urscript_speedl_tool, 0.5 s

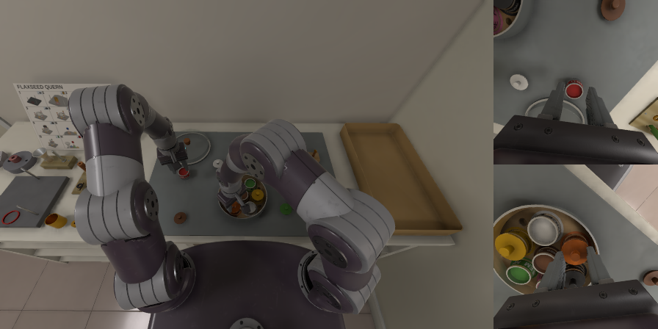R -52 717 312, -1 100 0, -71 0 -70, 38. L -267 656 439, 0 100 1, -95 0 -30, 38. Base. Head 0 55. Camera 791, 0 82 57, 100 0 0

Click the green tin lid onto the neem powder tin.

speedl(in_tool([0.093, -0.102, -0.070, 0.00, 0.09, 0.15]), a=5) # right
rq_move(151) # right
speedl(in_tool([-0.062, -0.146, 0.052, 0.01, 0.00, 0.17]), a=5) # left
rq_move(151) # left
set_base([0.000, 0.000, 0.000])
set_head([0.00, 0.00])
